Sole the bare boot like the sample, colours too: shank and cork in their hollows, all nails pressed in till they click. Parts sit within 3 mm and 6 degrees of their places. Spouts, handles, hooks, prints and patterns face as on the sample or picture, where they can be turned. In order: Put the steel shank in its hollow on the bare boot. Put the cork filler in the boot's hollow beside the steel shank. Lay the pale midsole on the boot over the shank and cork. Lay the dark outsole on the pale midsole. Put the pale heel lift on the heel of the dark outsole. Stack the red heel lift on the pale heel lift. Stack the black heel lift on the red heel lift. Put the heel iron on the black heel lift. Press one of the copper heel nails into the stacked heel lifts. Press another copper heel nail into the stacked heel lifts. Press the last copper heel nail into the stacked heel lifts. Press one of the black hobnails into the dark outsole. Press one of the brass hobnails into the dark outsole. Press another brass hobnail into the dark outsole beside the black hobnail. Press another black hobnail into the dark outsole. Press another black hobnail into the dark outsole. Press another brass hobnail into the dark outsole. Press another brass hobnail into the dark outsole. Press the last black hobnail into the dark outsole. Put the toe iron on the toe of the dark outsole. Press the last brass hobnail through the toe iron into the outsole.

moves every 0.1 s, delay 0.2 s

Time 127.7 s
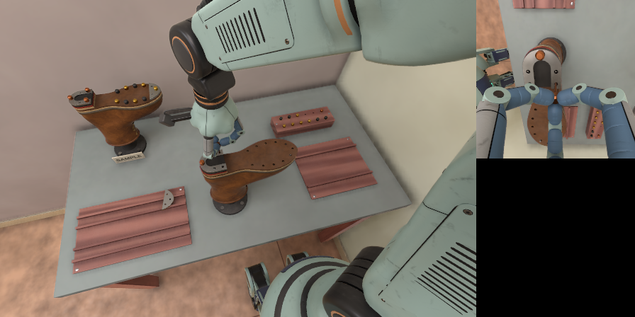C560 R493609324500600500527500596006t500489632i509506633m489505632e544504268 E486560

R500510500
R500510500
R500510500
R500509500
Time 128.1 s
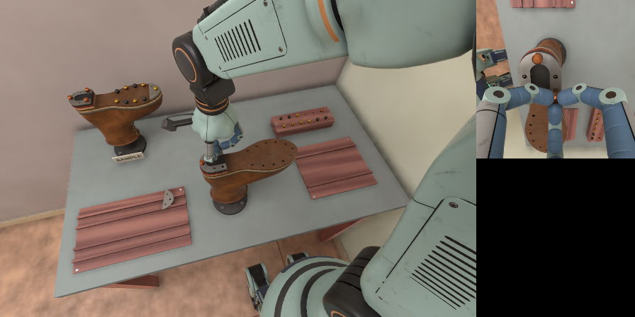C560 R493614324500600500527500596006t500489632i509506633m489505632e542504270 E486560

R500508500
R500508500t499519482i478481472m528489471
R500511500t499521480i475480468m530487467
Rt500523478i471482463m530484464
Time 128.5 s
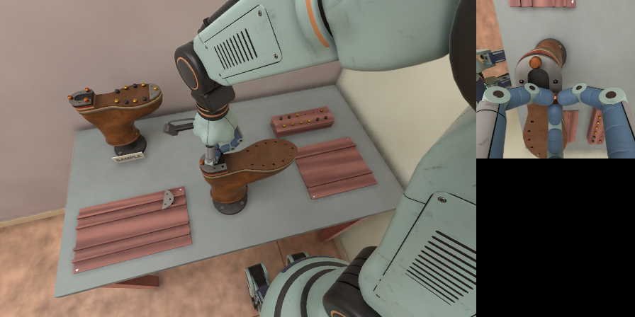C560 R493617325499600500527500596006t500489632i509506632m489505632e541505271 E486560

hold
hold
R501505500t500513490i482489484m519490484
R501500500t500499500i499499500m501500500
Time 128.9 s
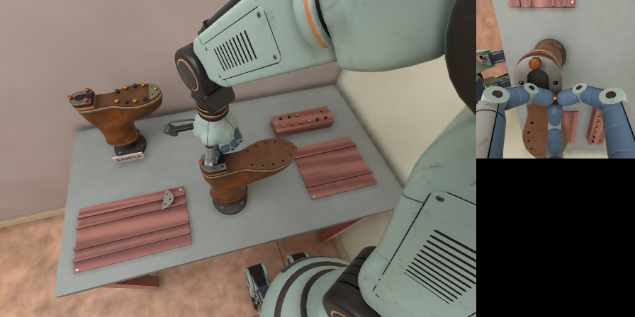C560 R492617325499600500527500596007t500489631i509506632m489505631e541505272 E486560

R501499500t500498500i502501500m499501500
R501499500t500497500i503502500m498502500
R500499500t500497500
Rt500499500i501501500
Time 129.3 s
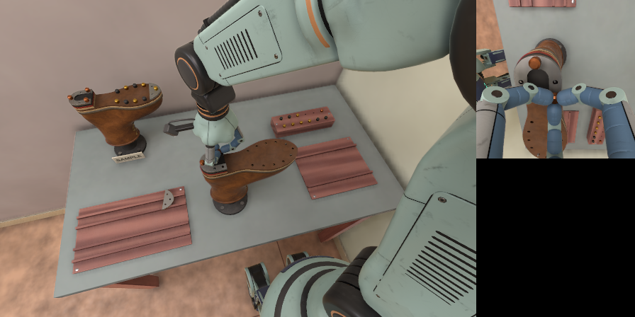C560 R493617324500600500527500596008t500488631i509506632m489505632e541505271 E486560

Rt500499500i502501500
Rm499501500
R501499500t500498501i503501501m498502501
R502494502t500498501
R505489505500501500500
R514487512500503500500i501500500m499501500
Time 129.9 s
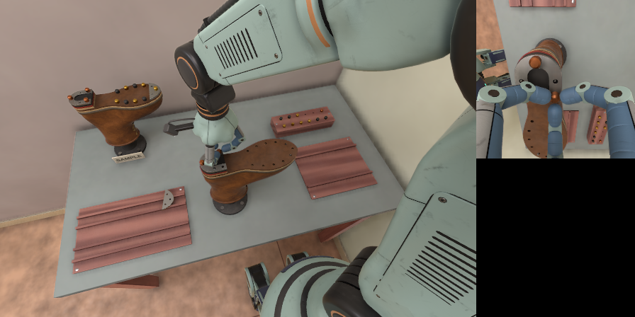C560 R493616324500600500527500596014t500485632i513508632m487507632e542505271 E486560

R523488520500504500500
R531493527500505500500
R536500532500506500500
R538507533500506499500
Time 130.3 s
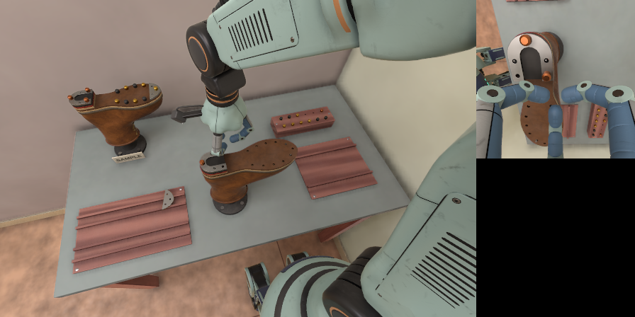C560 R499611329500600500531500595017t500483632i514508633m485508633e544504270 E486560

R537511533501506499500
R537514533501505499500
R537516532500505500500
R536518532500505500500
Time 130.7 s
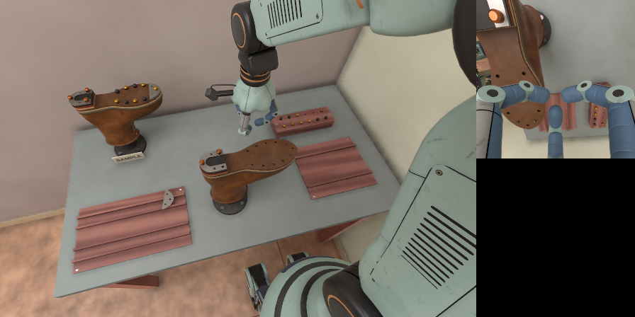C560 R515613343499600500539501592017t500483632i514508633m485508633e545505275 E486560

R536520531501505499500
R535521531501505499500
R534521531501505499500
R535522531501505499500
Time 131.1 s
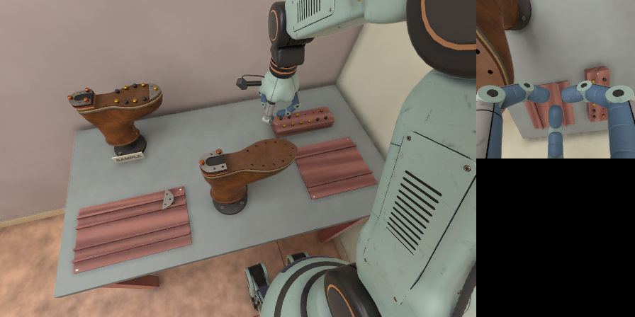C560 R531621357499600499546501589017t500483632i514508633m485508633e546510286 E486560

R534522530501505500500
R534523530501505500500
R534523530501505499500
R534523530500505499500
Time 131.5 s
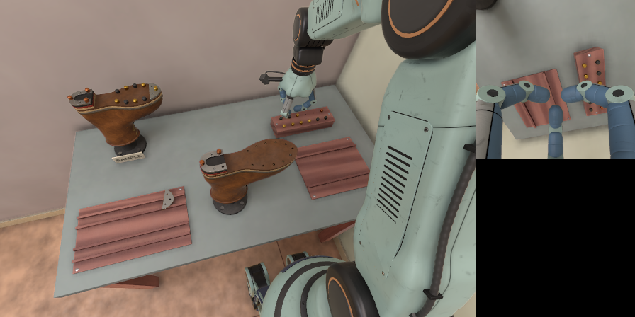C560 R546630371499600499553501585018t500483632i514508633m485508633e550517300 E486560

R534524530500505500500
R534525530501505500500
R533525529501505499500
R532524529501505499500
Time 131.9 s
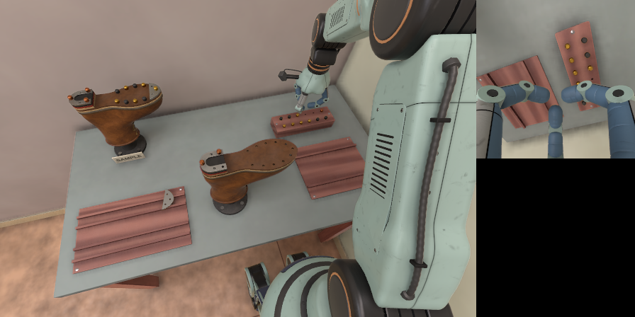C560 R563642385499600499560501580018t500483632i514508633m485508633e558532316 E486560

R533525529501505500500
R533527529501505500500
R532528528501505500500
R528527525501505499500
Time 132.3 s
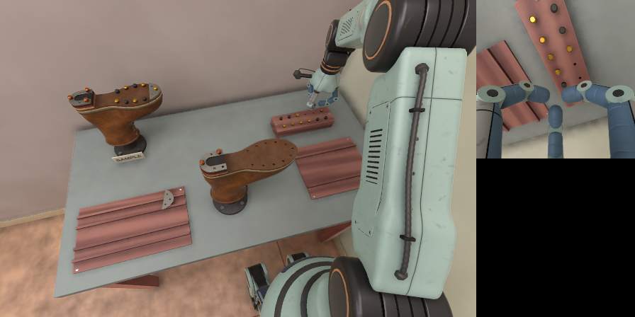C560 R576652396500600499565501576018t500483632i514508633m485508633e564543324 E486560

R523525521501504499500
R515520514501503500500
R508515507500502500500
R503508503
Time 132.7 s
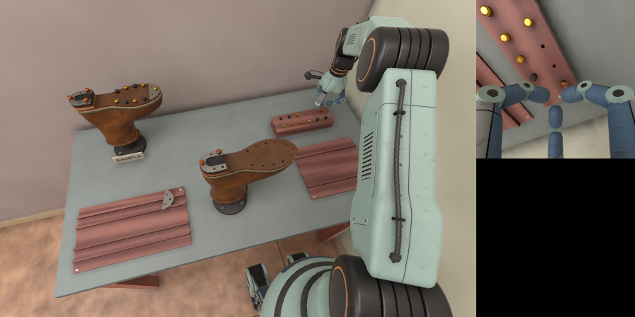C560 R589663407500600500570500571018t500483632i514508633m485508633e571561332 E486560

hold
hold
hold
R500506500
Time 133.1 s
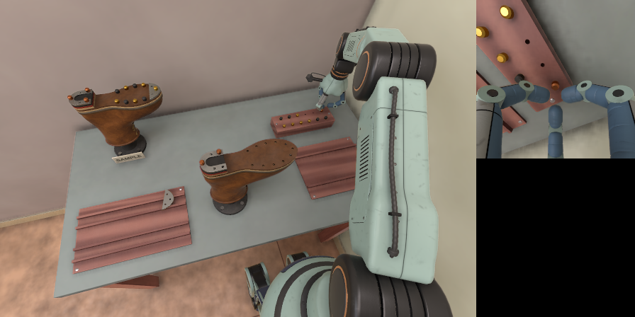C560 R591668409500600499572501570018t500483632i514508633m485508633e572566334 E486560

R500511500
R499513500
R499512500
R500511500501501500500
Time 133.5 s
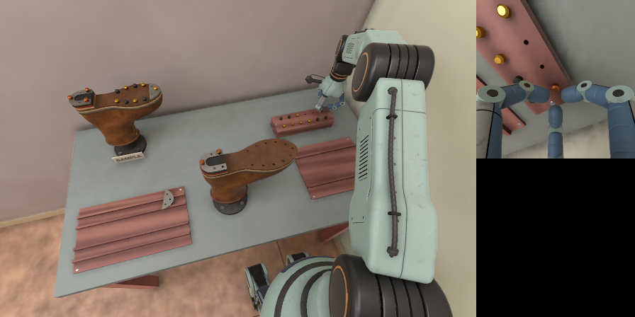C560 R591670409500600500572500570018t500483632i514508633m485508633e572568334 E486560

R500509500
R500505499500500500500
hold
hold
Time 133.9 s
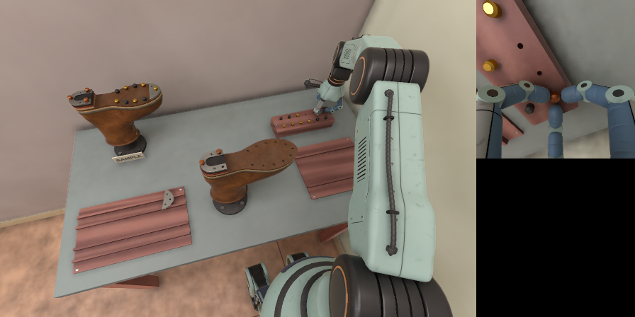C560 R591675409500600500572500569018t500483632i514508633m485508633e572570335 E486560

Rt500505500i495497500m504498500
hold
Rt500505500m504498500
Rt500504500i495497500m504497500
Rt500499500i500500499m502499500
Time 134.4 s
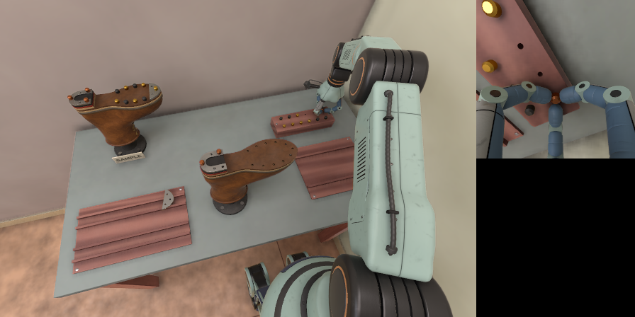C560 R590675409500600500572500570011t500487633i511507633m487507633e572570335 E486560

Rt500509493i486492488m513492489
Rt500519483i476486473m524486474
Rt500521482i474485472m525486472
Rt500518485i476487476m522487477
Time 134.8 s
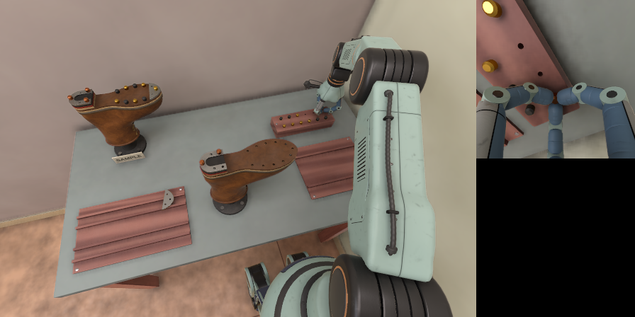C560 R591675409500600500572500570007t500488632i509505632m490506632e572570335 E486560

hold
hold
R500494500
R500486500
